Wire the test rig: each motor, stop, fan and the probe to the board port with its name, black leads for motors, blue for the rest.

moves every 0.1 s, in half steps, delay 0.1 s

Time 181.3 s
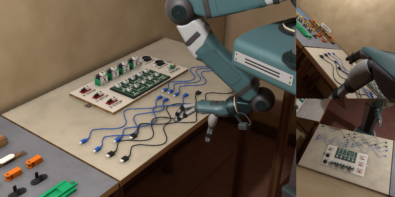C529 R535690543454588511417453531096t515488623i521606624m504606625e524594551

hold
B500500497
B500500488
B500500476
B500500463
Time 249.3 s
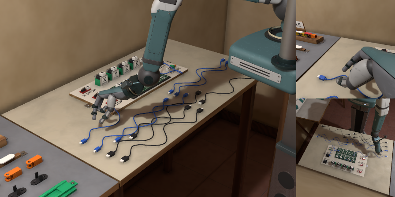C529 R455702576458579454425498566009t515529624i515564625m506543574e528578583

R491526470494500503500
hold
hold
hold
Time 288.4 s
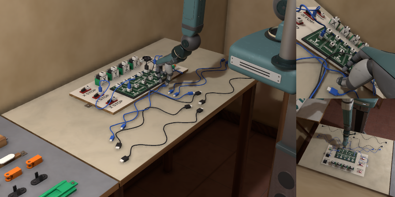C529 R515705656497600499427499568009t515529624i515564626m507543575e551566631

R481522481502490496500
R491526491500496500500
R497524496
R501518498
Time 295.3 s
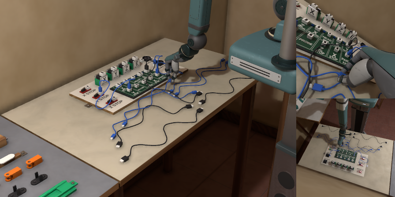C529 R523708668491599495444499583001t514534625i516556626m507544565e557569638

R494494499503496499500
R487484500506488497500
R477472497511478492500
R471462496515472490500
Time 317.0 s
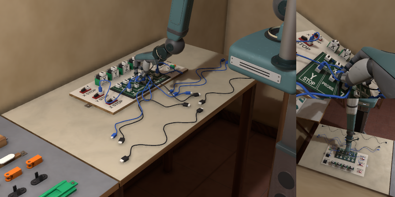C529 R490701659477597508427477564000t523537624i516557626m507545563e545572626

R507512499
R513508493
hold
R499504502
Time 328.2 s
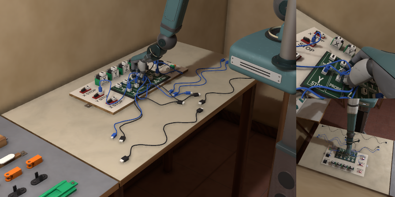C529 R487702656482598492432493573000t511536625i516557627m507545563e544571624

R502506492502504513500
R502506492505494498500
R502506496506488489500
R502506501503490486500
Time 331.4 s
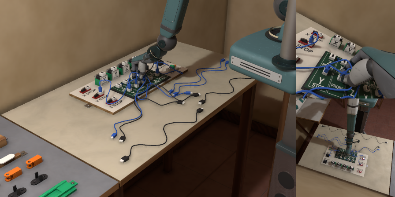C529 R487704656482598489435497576000t511537624i516556626m507545563e544572625

R502526496496504500500
R502526496
hold
R502524496498500499500
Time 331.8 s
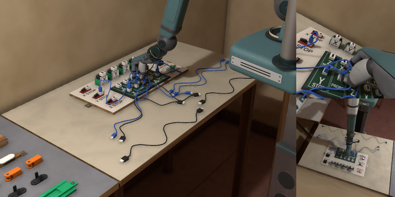C529 R487704656481597488437497577000t510537624i517556626m507545563e544572625

R502524496
hold
Rt511543475
R500518496t509534484i507465480m500500502
R499512497499498497500t506512495i502487493m500500505
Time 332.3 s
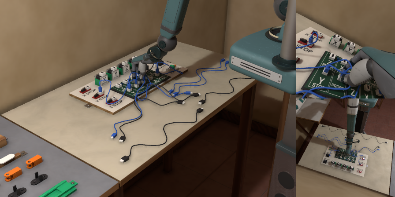C529 R487704656481597488437497578000t510537624i517556626m507545563e544573625

R499508497504492493500t505496500i499505499m500498508
R499506497508484489500t506494500i499507499m499499509
R498502499511480488500t505493501i498507500m499500508
R498496499510480490500i499505500m499501507
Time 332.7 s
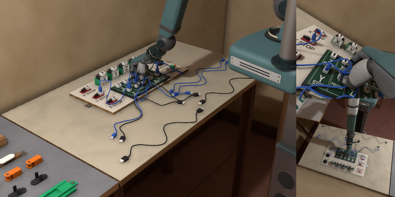C529 R487705656486599490431498573004t515533624i516561625m506543571e544572625

R500486500506488492500t500498500i499502500
R501478503t499501500i500499500m500500503
R501476503
R502478501m501500500
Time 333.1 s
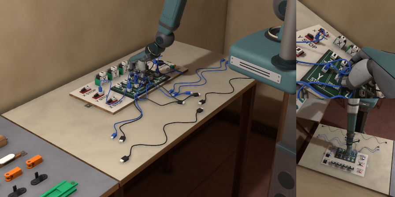C529 R488702657491599493426498567008t515530624i515564625m506544577e544570624

R500486500m500500498
hold
Rm500500498
hold
Rt500505500i501495500
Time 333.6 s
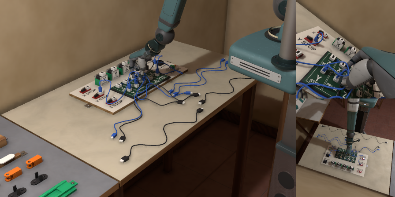C529 R488699657491599493426498567007t515531625i515562625m506544575e545567623

R498500499
Rt500503500i500497500
R499502497t501511497i501489497m500500498
Rt502521492i503480492m500500497
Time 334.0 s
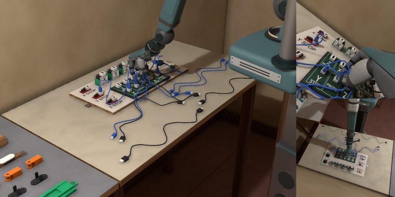C529 R487699657491599493426498567001t515535625i516558625m506544575e545567623

R500506500t503526489i505475488m500500497
R500508500t502517493i503484493m500500497
R502512501t502515494i503486494m500500497
R504516500t502514495i503487495m500500497
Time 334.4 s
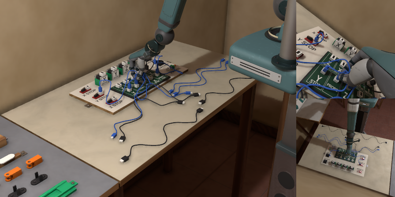C529 R487700656491599493426498567000t515539623i516554624m506544571e545568623

R504520500t502512496i502488495m500500497
R505524498i501489495m500500497
R505528498t500511497i500489496m500500497
R505530498t501511496m500500497
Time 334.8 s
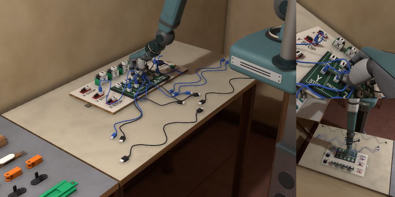C529 R487700657490599494426497567000t515540623i517555624m506544567e545568624

Rt502514495i502485494m500500497
Rt502514495i502486495
Rt502512496i502488496m500501498
Rt502511496i502489496
Rt502510497i502491497
Rt501508497i501493497
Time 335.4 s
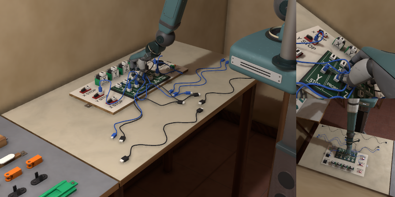C529 R488701657490599494426497567000t515539623i517554624m507545563e544569624

Rt501508498i501494498
R501522498t501504499i500497499m500500502
R501518498t500496500i499505500m500497505
R500504500t501491501i499510501m500499509
R501484498t501490501i499511501m500499505
R499452497t501491501i499510501m500500503
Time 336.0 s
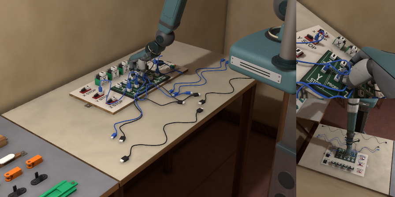C529 R488701657491599493426498567002t515534624i516560625m507543570e544569624

R499424488500498500500t500496500i499503500m500500502
R497410471499498502500t500499500
R492410451496496503500t500501500m500500502
R487434423496492503500m499500502
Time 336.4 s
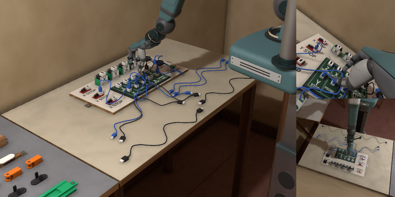C529 R487686653490599493425498567011t515528624i515565625m507543572e548558620

R484466398495488504500
R481490386494488503500
R479500382493486505500
R480510380493486505500
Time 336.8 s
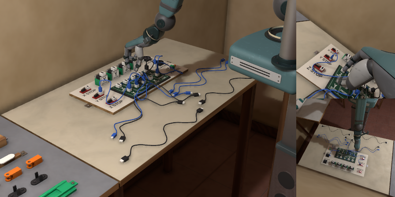C529 R484679633488599489421498561010t516529624i515565625m506543574e549549610

R479520382493486505500
R480536388492486502500
R480550392492486502500
R481560395492486502500
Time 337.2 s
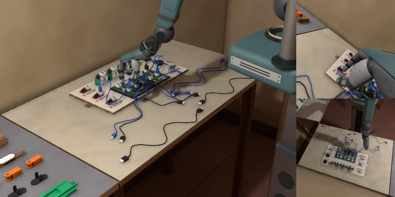C529 R480684610487598483415498553010t516529624i515565625m506543574e544550600

R482566398494486503500
R486568399494488503500
R485566404494488503500
R488556416495490502500
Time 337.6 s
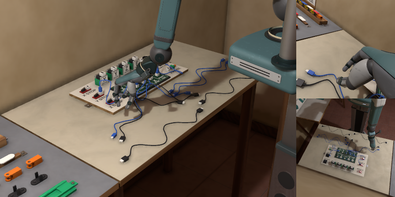C529 R477697590487597477410499545010t516529624i515565625m506543574e535561590

R490544434495492502500
R493524462
hold
hold
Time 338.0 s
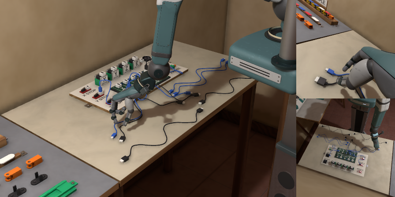C529 R475705579488596474408499540010t516529624i515565625m506543574e530570583

R501498498
R501500498
hold
R496502498
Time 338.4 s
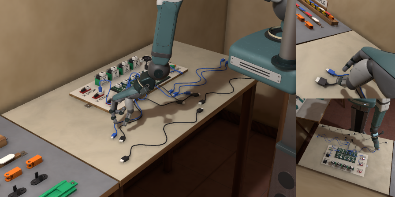C529 R475705578488596474408499540010t516529624i515565625m506543574e530570583

R490502493500498500500
R485506485
R479512480497498501500
R480518482
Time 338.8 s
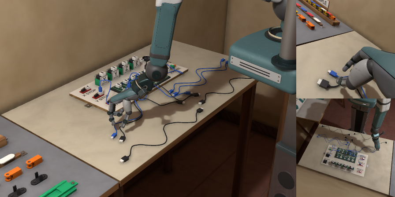C529 R473706576488596473408499539010t516529624i515565625m506543574e530571582

R487522486
R494526490500498500500
R496526491
R497524494
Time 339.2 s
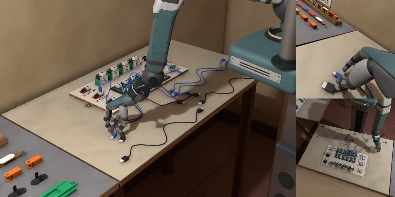C529 R470710573488595472408499538010t516529624i515565625m506543574e528576580

R497514496
R500508500i501499500
hold
hold
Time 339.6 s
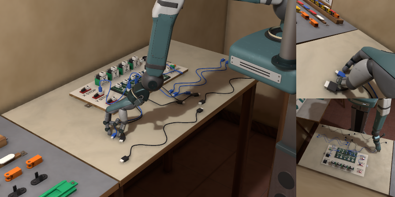C529 R470713573488595472408499538009t516530624i516565625m506543574e527579579

Rt499499500i499499500
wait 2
Rt499503500i500496500
hold
Ri500496500
Rt499504500i500496500
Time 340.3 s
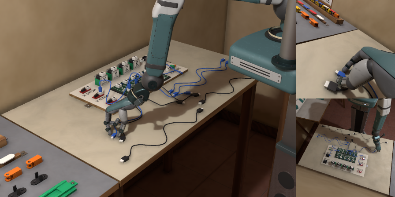C529 R470713573488595472408500538007t516530624i515562625m506543574e527579579

Ri500496500
Rt500505500i501496500
Rt500506500i501495500
Ri501495500
